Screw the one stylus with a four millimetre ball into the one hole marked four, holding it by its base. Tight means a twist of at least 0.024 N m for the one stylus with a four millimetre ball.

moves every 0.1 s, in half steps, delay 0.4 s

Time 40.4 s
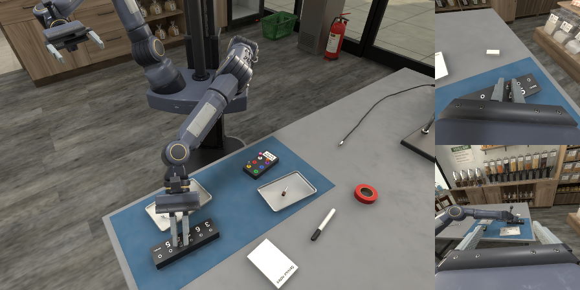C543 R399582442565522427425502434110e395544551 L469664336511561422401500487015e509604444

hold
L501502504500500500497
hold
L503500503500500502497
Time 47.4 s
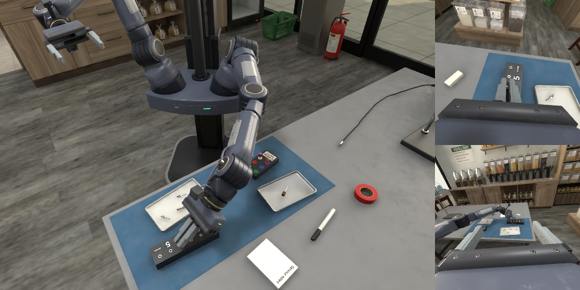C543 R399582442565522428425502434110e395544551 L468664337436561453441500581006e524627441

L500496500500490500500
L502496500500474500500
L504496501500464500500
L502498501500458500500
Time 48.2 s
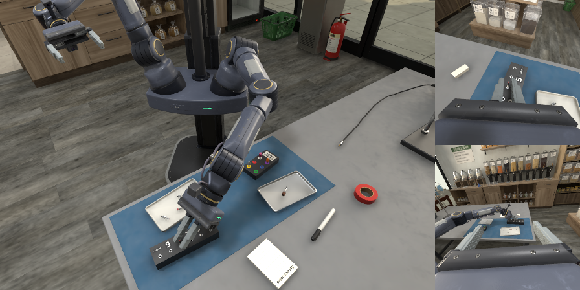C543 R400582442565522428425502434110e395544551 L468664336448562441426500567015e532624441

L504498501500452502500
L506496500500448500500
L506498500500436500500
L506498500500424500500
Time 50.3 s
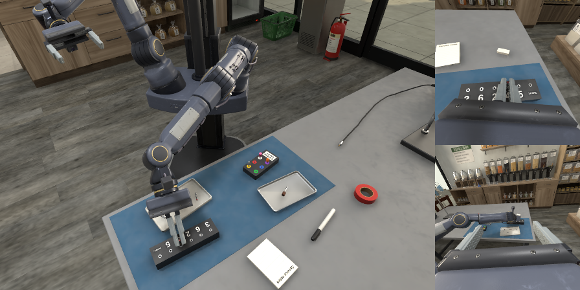C543 R399582442565522428425502433110e395544551 L470664336523561424404500471005e498611445

L499502502500550498500
L499500502500548500500
L499500502500546500500
L499500502500546498500
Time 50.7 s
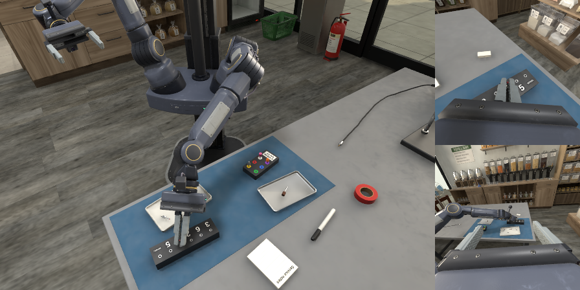C543 R399582442565522428425502434110e395544551 L469664336485561423402499518005e519603443

L499498502498544500500
L500498502498544500500
L500498502498540500510
L500500502498528500509
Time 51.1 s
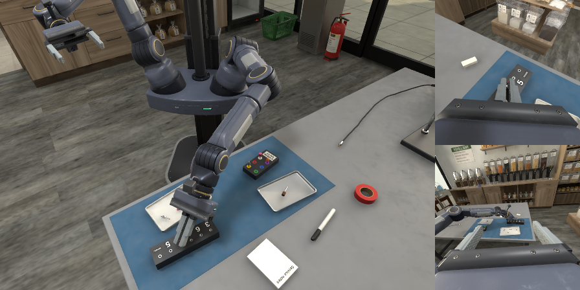C543 R399582442565522428425502434110e395544551 L468664336459562433415500552006e533615442

L500500502
hold
hold
L502496500500490500500
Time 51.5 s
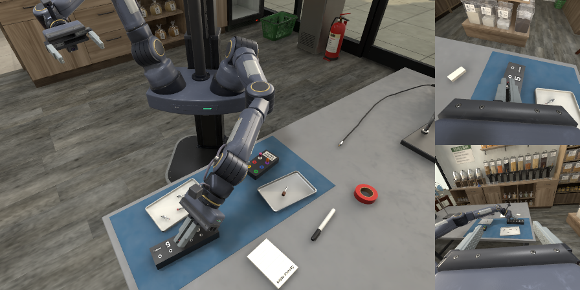C543 R399582442565522427425502434110e395544552 L468664337439562450436500577006e528626441

L502496500500474500500
L502496501500462500500
L503498503500458500500
L502500501500456500500
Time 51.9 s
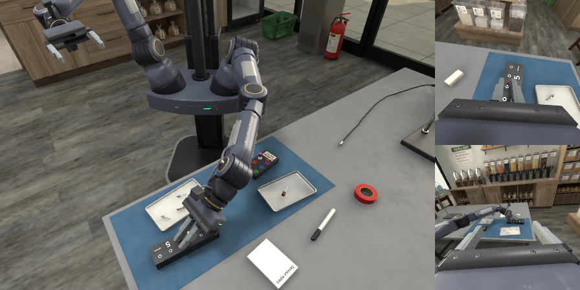C543 R400582442565522428425502433110e395544552 L468665337437561453440500580015e524627441

L502500501500454500500
L502498501500454500500
L502498501500452502500
L504498501500450502500
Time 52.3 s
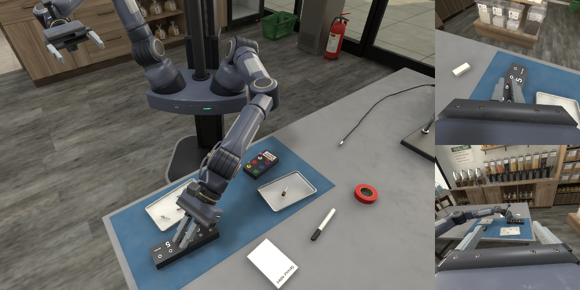C543 R400582442565522427425502434110e395544551 L468664336451562439422500563015e534621442

L504496501500448500500
L506498500500436500500
L506498500500426500500
L503498503500432500500
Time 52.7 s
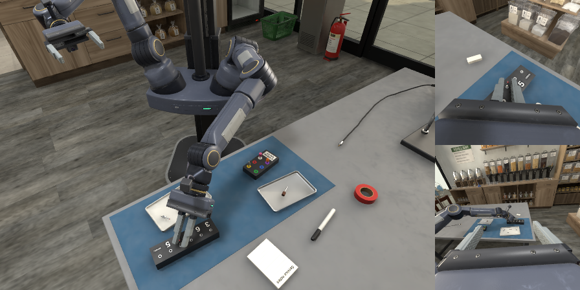C543 R399582442565522427425502434110e395544551 L469665336474562426406500533015e526606443

L503500505500446500494
L506500507500466500500
hold
L503500505500496500500
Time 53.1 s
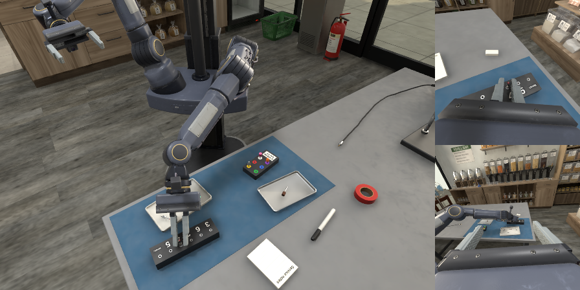C543 R399582442565522427425502434110e395544551 L470664336509561422401500488015e506605444

L503502503500498502497
hold
hold
L502500501500512500500
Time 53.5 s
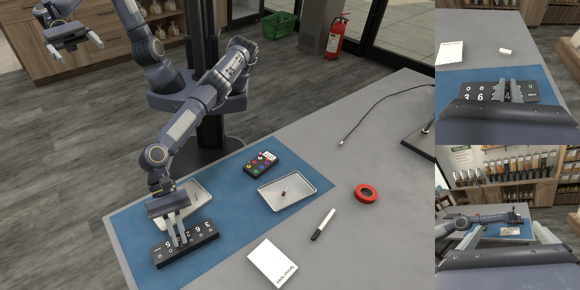C543 R399582442565522427425503434110e395544551 L470664336530561427407500462007e492616446

L500500500500530500497
L500500500500544500500
L500502500502562500500
L499502502502572500500
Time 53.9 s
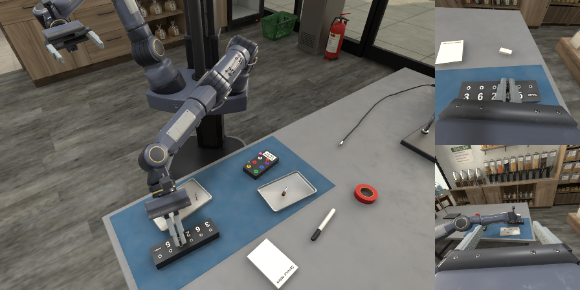C543 R399582442565522427425502434110e395544551 L470664336530561427408500461005e492617446

L499502502500566500500
L499502502500556500500
L499502504500550498500
L499500502500548498500
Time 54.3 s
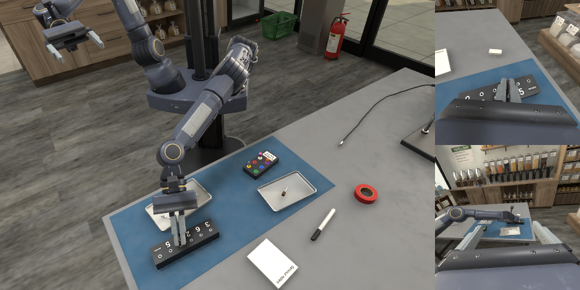C543 R399582442565522428425502433110e395544551 L469664336505562421400500493005e509604444

L499500502500546500500
L499500502500546500500
L499498502498544500500
L500498502498542500500
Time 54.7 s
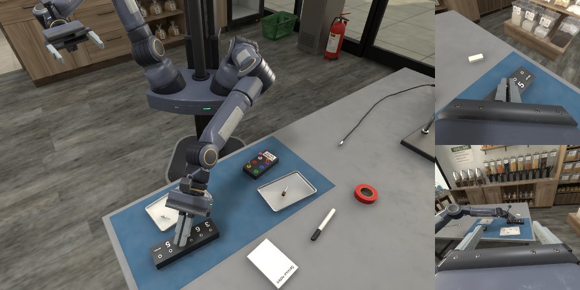C543 R399582442565522428425502434110e395544551 L469664336470562427407500538005e528607442

L500498502498540500500
L501500504498528500500
hold
hold
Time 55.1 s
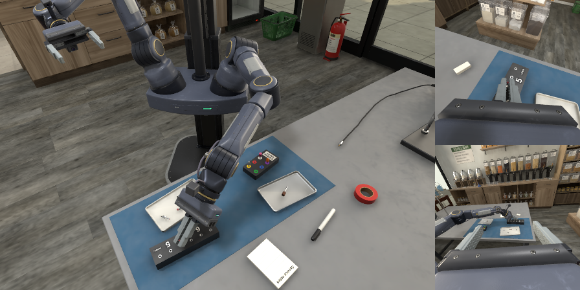C543 R400582442565522428425502434110e395544551 L468664337447562442426500567005e533622441

hold
L503500503502500500510
hold
hold
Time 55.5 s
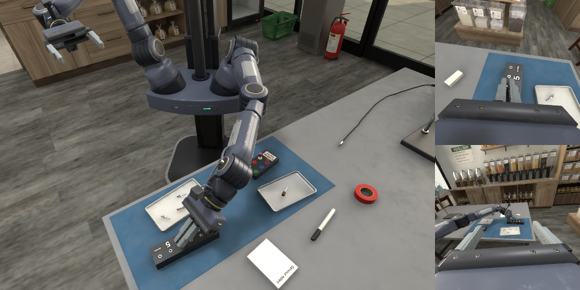C543 R399582442565522427425502434110e395544552 L468664337436561453441500580005e524627441

hold
hold
L500496502
hold
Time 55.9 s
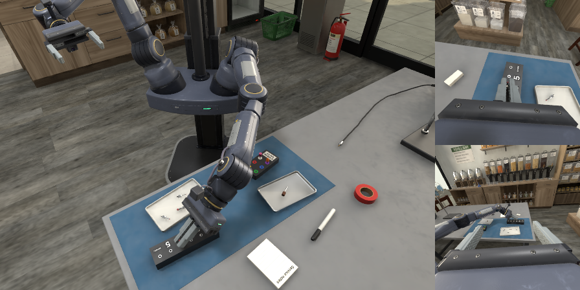C543 R399582442565522427425502434110e395544551 L468664337436561453441500580005e523627441

L500496500498488500500
L502498500500472500500
L502498501500462500500
L500498502500458500500
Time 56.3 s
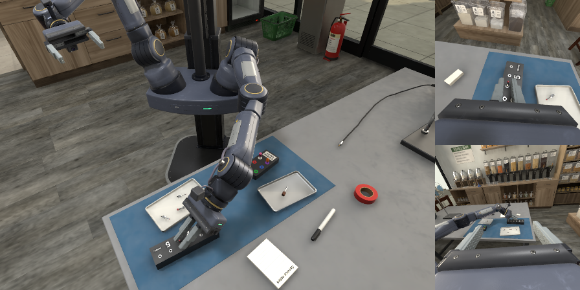C543 R399582442565522428425502434110e395544551 L468665337437562453441500580015e523627441

L503498503500454500500
L503498503500454500500
L502500501500454502500
L502498501500452502500
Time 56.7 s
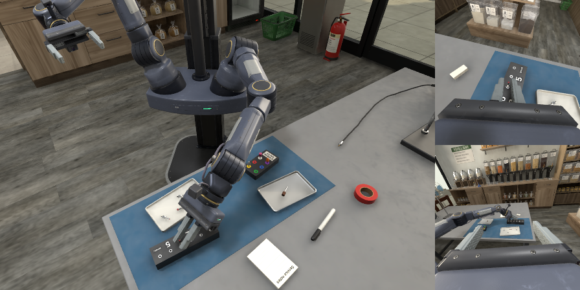C543 R400582442565522428425502434110e395544551 L468665336446562443427500569015e532624441

L504498501500450500500
L506496500500448500500
L506498500500436500500
L506498500500424500500
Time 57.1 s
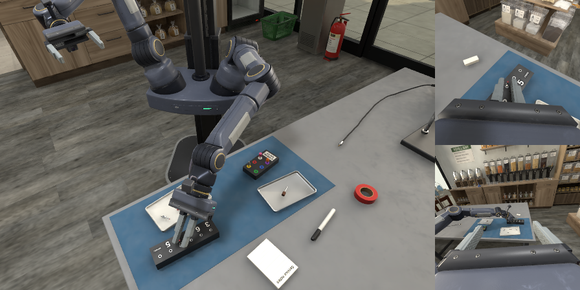C543 R399582442565522427425502434110e395544551 L468665336468562428409500541015e529609442

L503498503500434500500
L503498505500450500494
L505500505500466502500
L503502505500486502494
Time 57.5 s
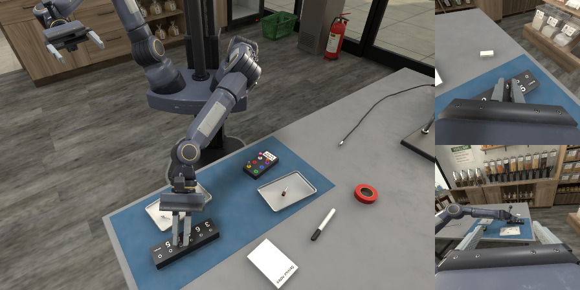C543 R400582442565522427425502434110e395544551 L470665336499562421400500501015e512603444

L503502505
hold
L503500503500500500497
hold
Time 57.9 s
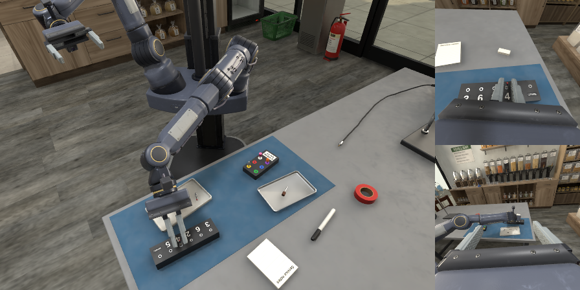C543 R399582442565522427425503434110e395544551 L470664336529561427407500463015e492616446

hold
L502498501
L502498500500512500497
L500498500500530500500
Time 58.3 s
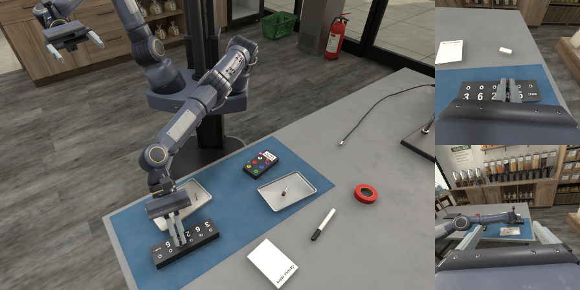C543 R399582442565522427425502434110e395544552 L470665336530561427408500462006e492616446

L502498500500548500500
L500500500500566500500
L499500502500572500500
L499500502500562500500
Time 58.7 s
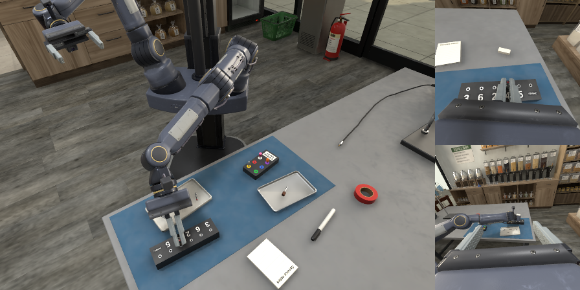C543 R399582442565522428425502433110e395544551 L470665336525562425405500468006e494614445

L499500502500554498500
L499500502500550498500
L499500502500548498500
L499498502498546499500
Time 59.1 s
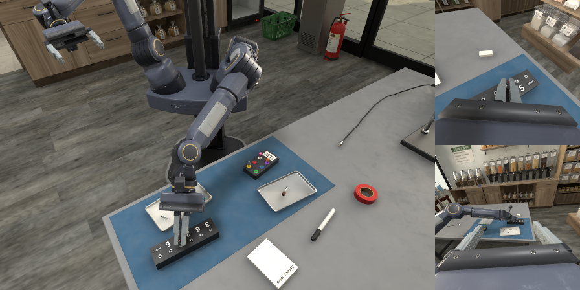C543 R399582442565522427425502434110e395544551 L469665336488562422401499515006e516603443

L499498502498544500500
L499498502498544500500
L500498502498542500500
L500498502498538500510
